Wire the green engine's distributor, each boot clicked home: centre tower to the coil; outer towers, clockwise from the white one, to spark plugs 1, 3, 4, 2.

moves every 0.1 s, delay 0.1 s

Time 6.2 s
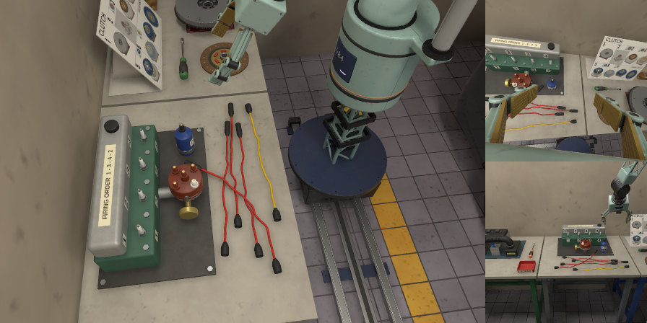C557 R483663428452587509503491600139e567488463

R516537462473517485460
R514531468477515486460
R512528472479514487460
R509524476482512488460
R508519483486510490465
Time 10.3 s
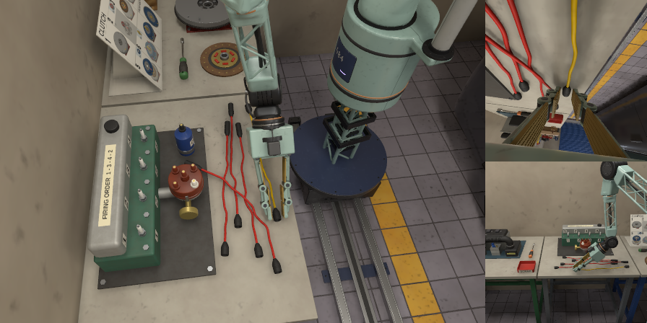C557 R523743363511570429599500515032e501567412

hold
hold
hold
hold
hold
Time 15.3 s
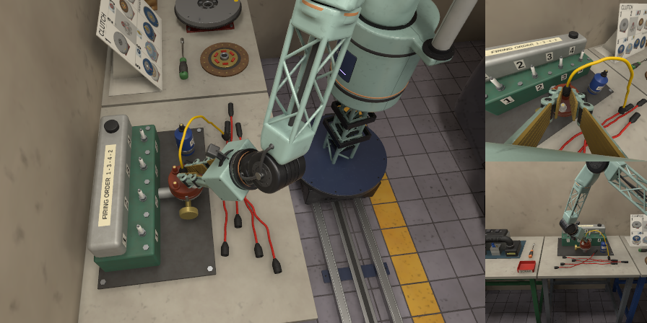C557 R463715375438569537551500586021e542551389

R500498500
R500497500
hold
hold
R500500500
hold
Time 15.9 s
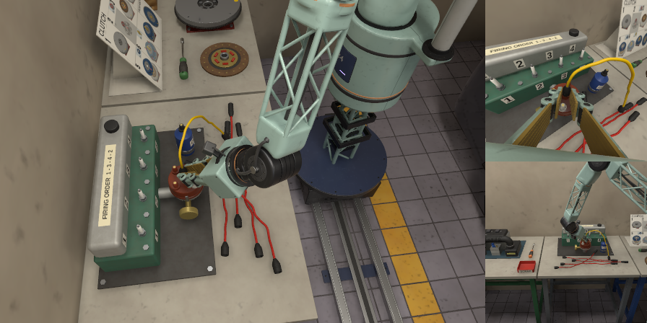C557 R463715375440572536551500586021e541549392

hold
hold
R500500500500500500510
R500500500500500500509
hold
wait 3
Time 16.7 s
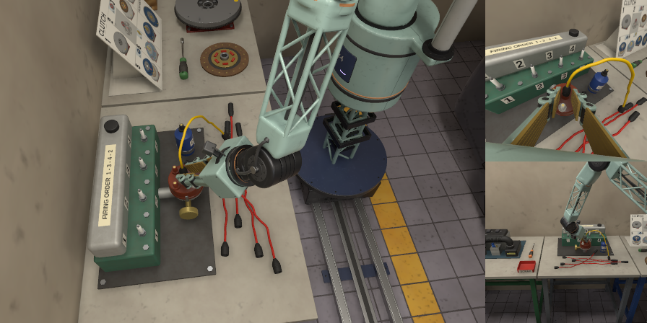C557 R463715375440572536551500586030e541549392

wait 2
R507492497
R514484495500500500503
R518483498
R518490505
R516498513
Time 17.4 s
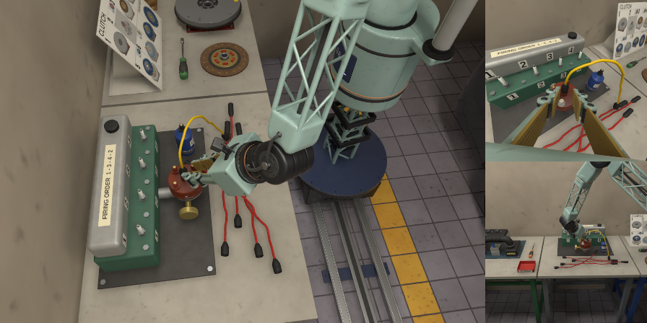C557 R468710374440572535550500586033e546545392

R517500517
R516505522
R516509527
R516513532503499496500
R517516536505497492500
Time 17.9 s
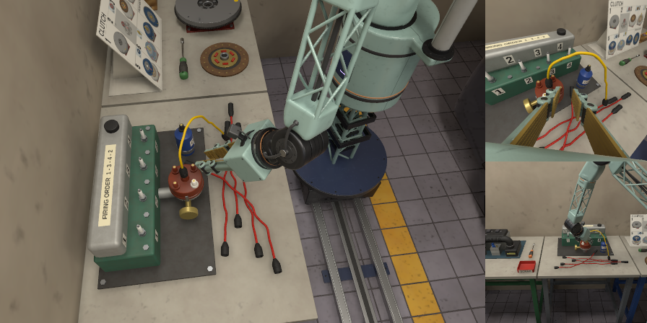C557 R477712385440572535550500587033e549541394

R516519538507495486500
R515520539509492481500
R513520538508491479500
R513520539507491479500
R513521540505494484500
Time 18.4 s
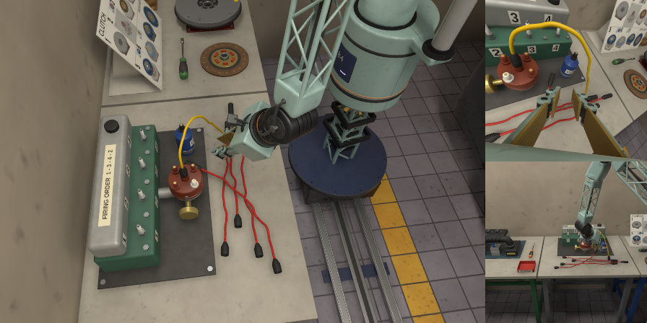C557 R484721405454581537534477591033e542540399

R512521540503497490500
R511518533501499495500
R508512524
R505507514
R503504508
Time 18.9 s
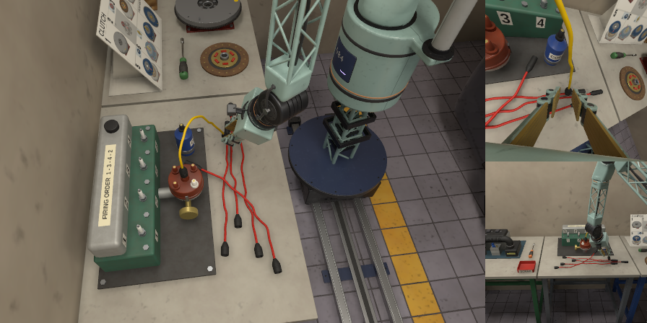C557 R490730421462585538526471592033e533542404

R501502503
R500501501
hold
hold
R497506503
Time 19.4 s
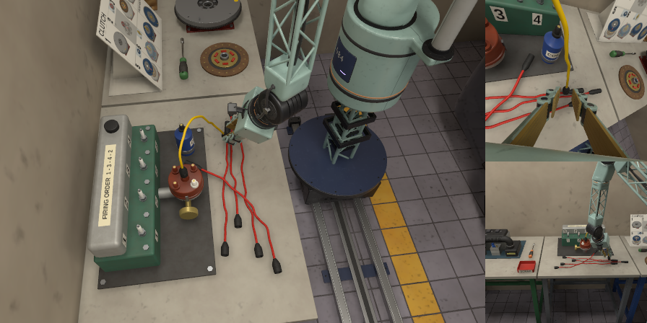C557 R490731423463585538527470592033e532542404

R495512505
R494515506
R495513505
R496511505500500500500
R495510505
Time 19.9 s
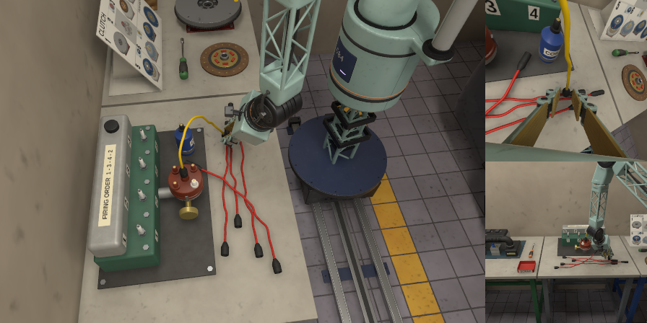C557 R488736425463585539527470591033e528547403

R497506504
R498505503
R499503501
hold
hold
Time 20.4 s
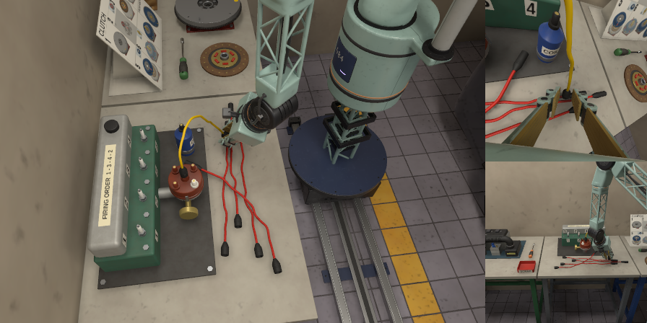C557 R486739427463585539527470591033e525550402

hold
R500500500500500500467
hold
hold
hold
hold
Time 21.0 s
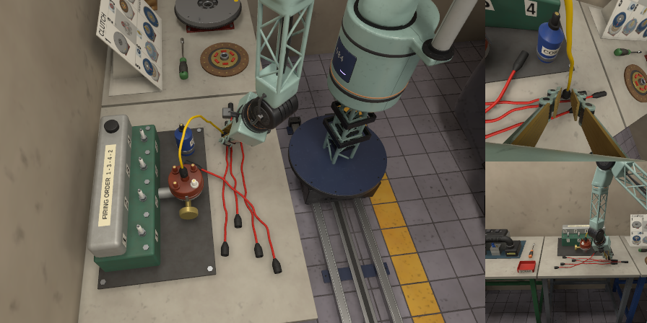C557 R486739427463585539527470591027e525550402

hold
hold
hold
R493486497
R485472495
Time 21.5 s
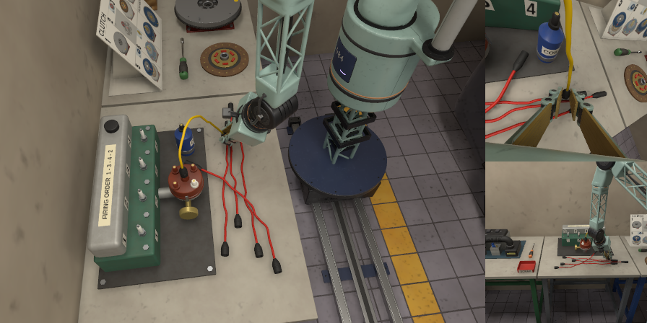C557 R486739427463585539527470591020e525550402

R481464494498499503500
R478466494496497508500
R477467494494496513500
R478468494493495514500
R477470493492496514500
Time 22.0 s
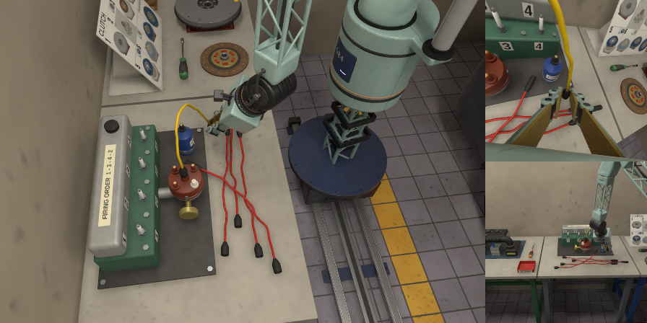C557 R476722423453582531526479594020e529537412

R476470492491496513500
R473470493491498510500
R472471493493499507500
R473477494496499504500
R476485494
